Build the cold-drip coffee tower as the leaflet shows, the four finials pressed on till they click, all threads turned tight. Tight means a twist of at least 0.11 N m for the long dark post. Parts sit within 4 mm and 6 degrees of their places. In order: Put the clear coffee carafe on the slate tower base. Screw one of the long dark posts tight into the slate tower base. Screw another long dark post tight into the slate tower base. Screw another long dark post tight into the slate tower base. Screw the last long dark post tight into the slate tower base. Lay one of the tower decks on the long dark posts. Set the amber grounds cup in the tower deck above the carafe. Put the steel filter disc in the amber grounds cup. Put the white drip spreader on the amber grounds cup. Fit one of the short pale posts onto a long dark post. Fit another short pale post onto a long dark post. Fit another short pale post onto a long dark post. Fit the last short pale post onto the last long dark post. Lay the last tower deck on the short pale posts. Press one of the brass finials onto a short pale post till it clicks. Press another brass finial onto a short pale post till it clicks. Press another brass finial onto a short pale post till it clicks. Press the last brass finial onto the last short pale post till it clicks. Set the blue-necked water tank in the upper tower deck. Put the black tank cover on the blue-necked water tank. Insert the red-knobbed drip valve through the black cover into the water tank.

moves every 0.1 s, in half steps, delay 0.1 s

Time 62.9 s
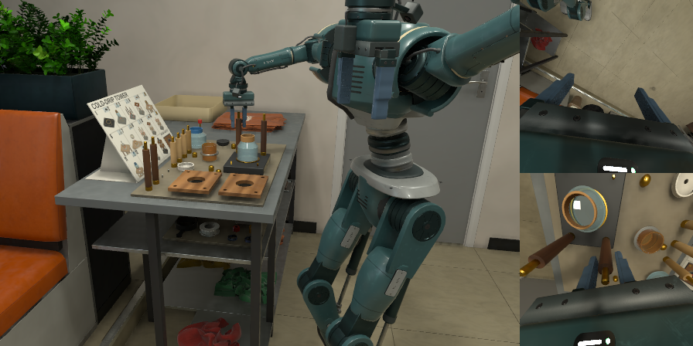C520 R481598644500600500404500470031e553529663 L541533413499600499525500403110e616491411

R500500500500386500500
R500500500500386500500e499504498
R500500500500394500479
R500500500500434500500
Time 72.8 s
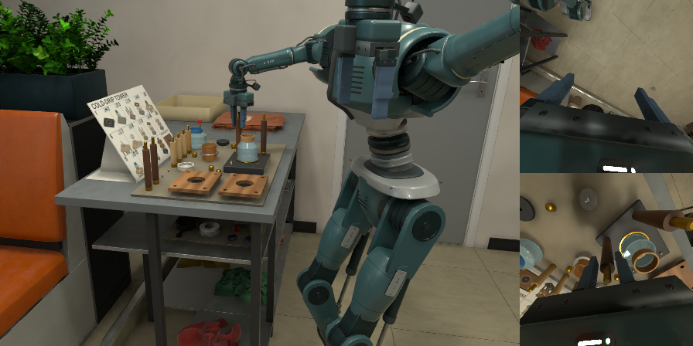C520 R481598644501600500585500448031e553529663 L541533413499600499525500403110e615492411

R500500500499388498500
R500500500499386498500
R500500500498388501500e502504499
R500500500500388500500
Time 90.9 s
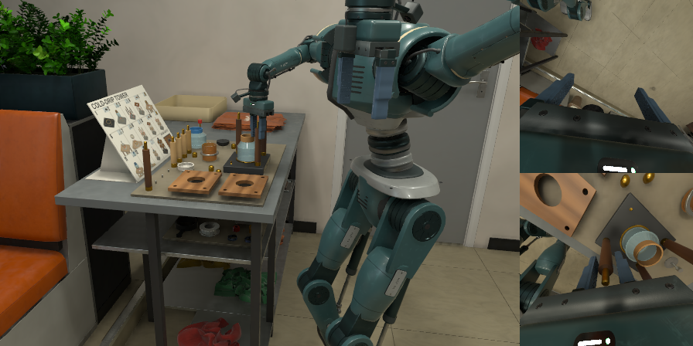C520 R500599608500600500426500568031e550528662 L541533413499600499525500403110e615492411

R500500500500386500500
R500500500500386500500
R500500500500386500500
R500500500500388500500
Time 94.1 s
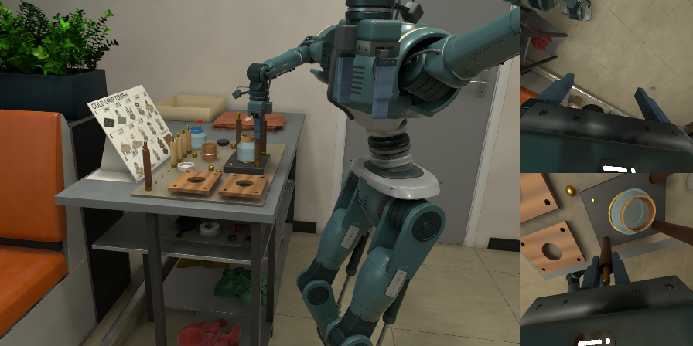C520 R500599608501600500533500594021e551529662 L541533413499600499525500403110e615492410

R496498501501612502500e502504499
R496498501500614503500
R497498502501614502500
R497498502501606502500
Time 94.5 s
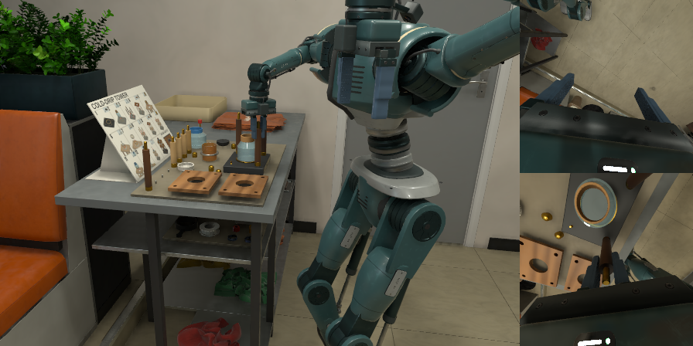C520 R500599608500600500593500536021e551529662 L541533413499600499525500403110e615492410

R497498502501566502500
R498498501501522502500
R498498501501504502500
hold
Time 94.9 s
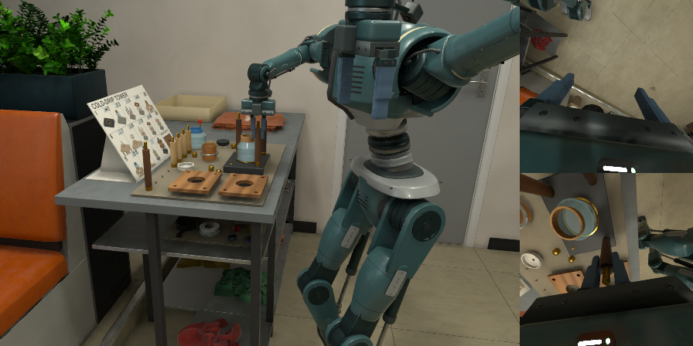C520 R500599608500600500599500485021e550529662 L541533413499600499525500403110e615492410

R498498501501500502510
R498498501501498502500e504510499
R500500500500488500500e503508500
R500500500500448500500
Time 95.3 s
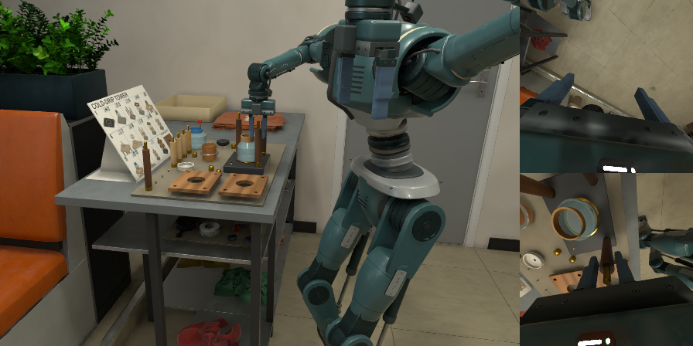C520 R500599608499600500599501485031e551529662 L541533413499600499525500403110e615492410

R500500500500408500500
R500500500501392502500
R500500500501388502500
R500500500500386500500e502502499
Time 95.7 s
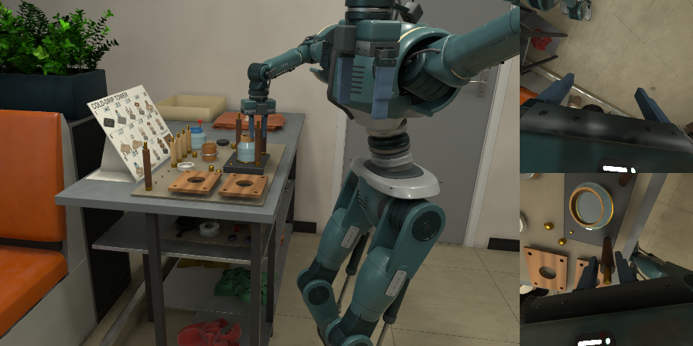C520 R500599608499600500590501543031e551529662 L541533413499600499525500403110e615492410

R500500500500386500500
R500500500501388502500
R502500499501388502500
R500500500500386500500e502502499
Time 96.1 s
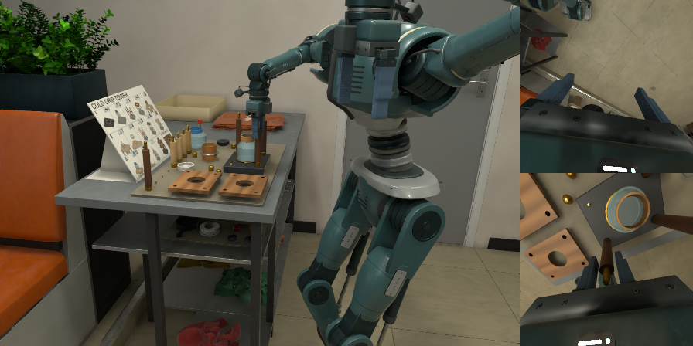C520 R500599608499600500526500597031e551528662 L541533413499600499525500403110e615492410

R500500500500386500500
R500500500500386500500
R500500500500388500500
R500500500501388502500e500502497
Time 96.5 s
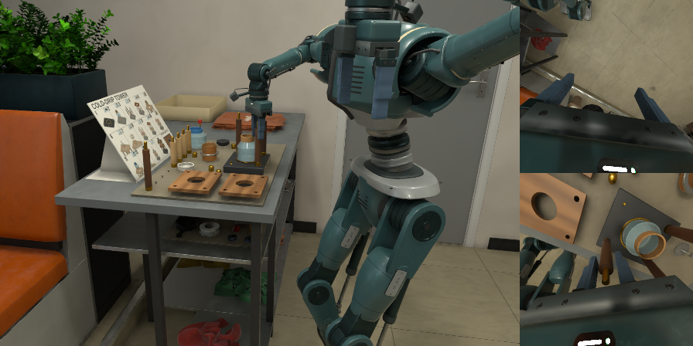C520 R500599608500600499442501582031e551528662 L541533413499600499525500403110e615492410

R500500500501388502500
R500500500500388500500
R501500502500388500500
R500500500500386500500e502502499
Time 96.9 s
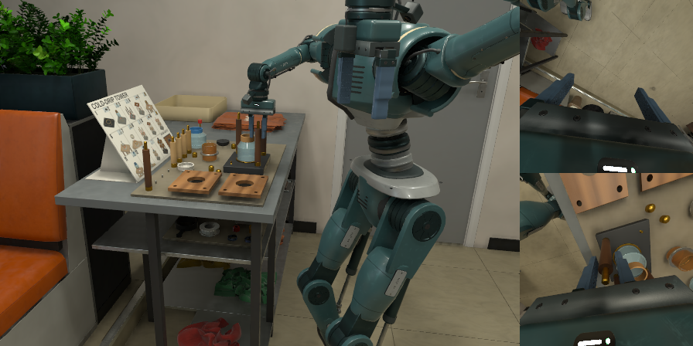C520 R500599608500600500400500510031e550528662 L541533413499600499525500403110e615492410

R500500500500386500500
R498500501501388502500
R500500500501388502500
R500500500502386499500
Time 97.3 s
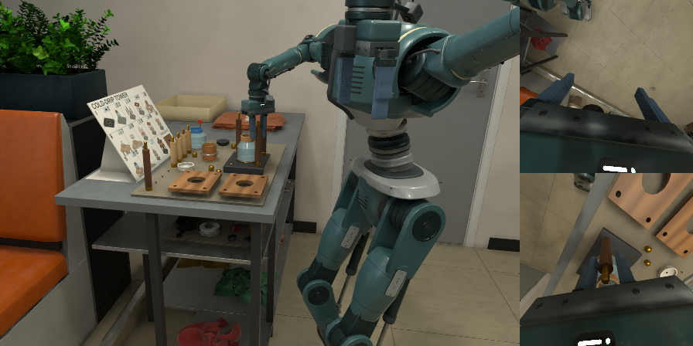C520 R500599608500600500428500431031e550527662 L541533413499600499525500403110e615492410

R500500500502386499500e502502499
R500500500500386500500
R500500500500396500479
R500500500500434500500
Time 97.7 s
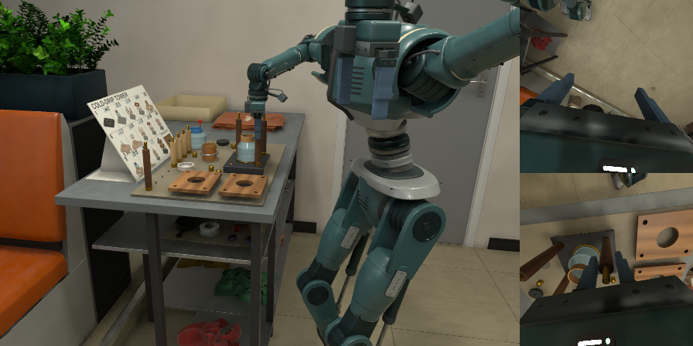C520 R500599608500600500508500400031e550527662 L541533413499600499525500403110e615493410

R500500500500482500469
R498500501500544500500
R498500501500592500500
R500500500500612500500e503506500 Le502500499
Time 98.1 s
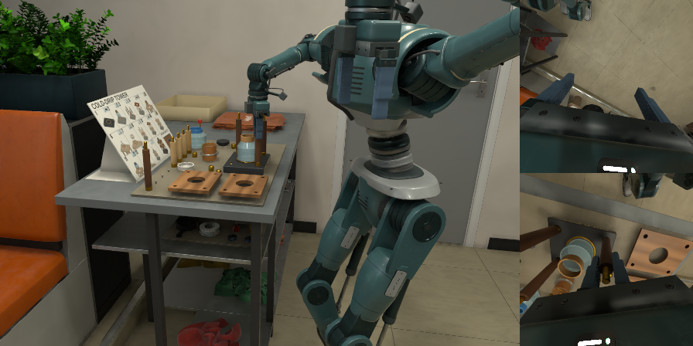C520 R500599608500600500522500402021e550527662 L541533413499600499525500403110e615493411

R500500500500614500500
R500500500500612500500
R500500500500614500500
R500500500500614500500e504504499
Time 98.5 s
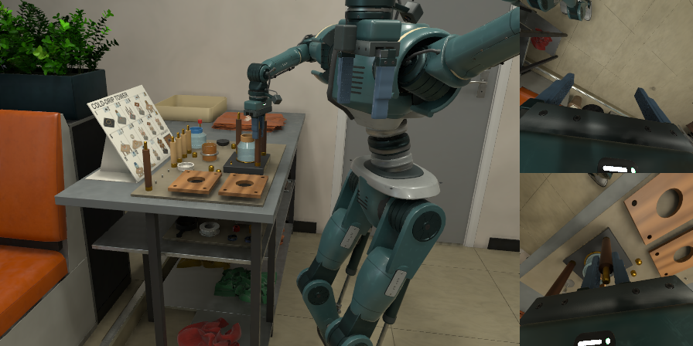C520 R500599608500600500441500419021e550527662 L541533413499600499525500403110e615493410

R499500498500614500500 Le502494503
R499500498500614500500
R499500498498614501500e504502499
R499500498498614501500
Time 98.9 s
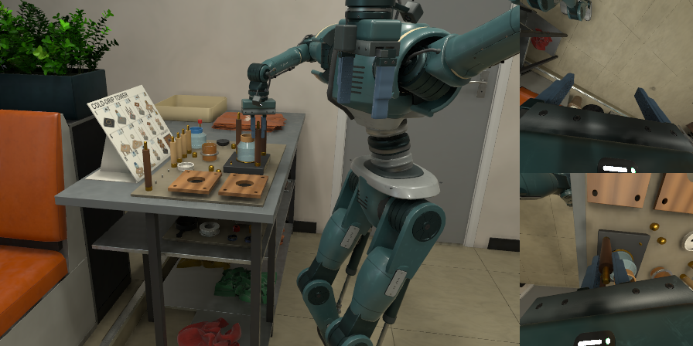C520 R500599608500600500400500504021e550528662 L541533413499600499525500403110e615492411

R499500498498614501500
R497500500498614501500e503504500 Le502500499
R496500498498614501500
R496500498498614501500
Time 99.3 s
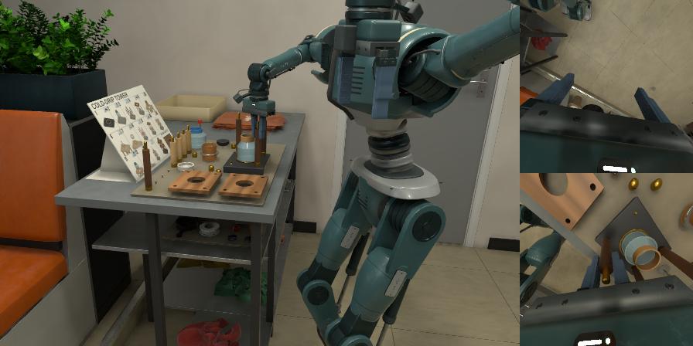C520 R500599608500600500431500572021e550528662 L541533413499600499525500403110e615492411

R496500498498614501500
R497500500498614501500e506506498
R497498500498614501500
R496498501498614501500
